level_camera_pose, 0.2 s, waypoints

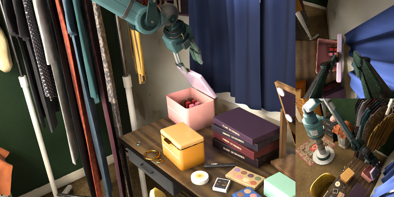R 129 518 1505, 28 84 46, 81 -46 37, 65. Camera 1560, -5 40 91, 99 12 0
R532629626528584546581454537065

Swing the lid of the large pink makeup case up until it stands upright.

R538627629528584546580453536027
